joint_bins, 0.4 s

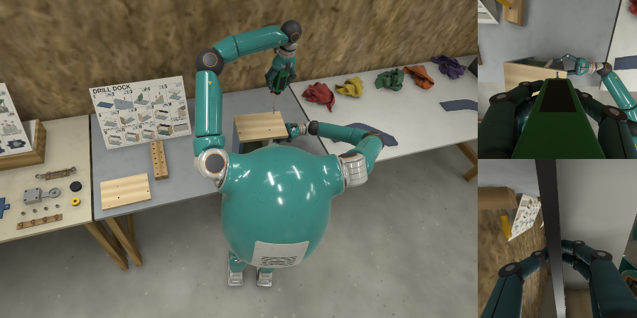R joints 56 53 -75 87 -2 57 -32, 392 -28 136, -20 98 2, -98 -20 -2, 9, tips 0 -14 145, 12 11 145, -12 12 145. L joints 131 36 -82 78 -54 98 -3, 394 -25 428, 0 0 -100, 25 -97 0, 35, tips 0 26 144, 12 -26 146, -12 -25 146. Torso joints 486. Base. Camera -552 215 1235, 58 -7 -81, -3 -100 7

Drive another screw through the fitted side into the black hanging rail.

126 131 129 134 130 122 129 0 128 128 128 128 128 128 128 128 128 128 128 128 128 128 128 128 41 128 128 128 128 128 128 128 128 128 128 128 128 128
